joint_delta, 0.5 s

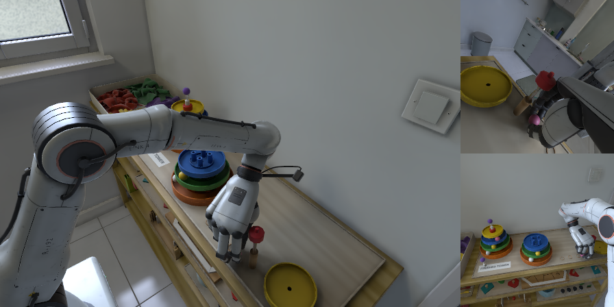R joints 2 23 93 -64 129 112, 488 -110 36, -8 -6 -99, -92 -38 10, 20, tips 21 45 176, 34 85 178, 9 87 178, -14 58 83, -30 58 75. Torso joints 348. Base. Camera 215 -412 663, 49 62 -61, 79 -61 2

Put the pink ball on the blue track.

R451473474385611339485t500508498i499495498m500496498r499502497l500501497 B500500500
